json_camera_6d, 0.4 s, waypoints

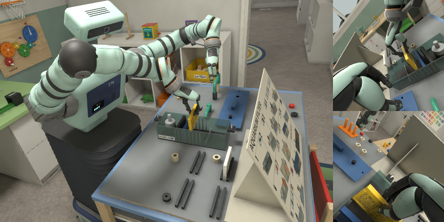R 97 2 874, 16 79 59, 92 9 -37, 5, tips 12 31 104, 19 48 105, 5 48 105. L 178 -131 942, 11 85 52, 5 -53 85, 16, tips 13 -19 104, 13 -60 105, 6 -37 62. Base. Camera 1364, -11 -84 -52
{"right": {"position": [0.097, 0.002, 0.874], "rotation": [0.350, -0.607, 0.714, 0.923, 0.095, -0.373], "gripper": 0.005, "thumb": [0.012, 0.031, 0.104], "index": [0.019, 0.048, 0.105], "middle": [0.005, 0.048, 0.105]}, "left": {"position": [0.178, -0.131, 0.942], "rotation": [-0.992, 0.066, 0.105, 0.054, -0.531, 0.846], "gripper": 0.016, "thumb": [0.013, -0.019, 0.104], "index": [0.013, -0.060, 0.105], "middle": [0.006, -0.037, 0.062]}, "base": [0.000, 0.000, 0.000]}

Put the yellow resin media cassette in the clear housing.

{"right": {"position": [0.102, 0.018, 0.891], "rotation": [0.362, -0.539, 0.760, 0.924, 0.098, -0.370], "gripper": 0.000, "thumb": [0.013, 0.045, 0.100], "index": [0.019, 0.042, 0.103], "middle": [0.005, 0.041, 0.102]}, "left": {"position": [0.178, -0.131, 0.943], "rotation": [-0.992, 0.066, 0.105, 0.054, -0.530, 0.846], "gripper": 0.017, "thumb": [0.013, -0.019, 0.104], "index": [0.012, -0.060, 0.106], "middle": [0.006, -0.037, 0.063]}, "base": [0.000, 0.000, 0.000]}
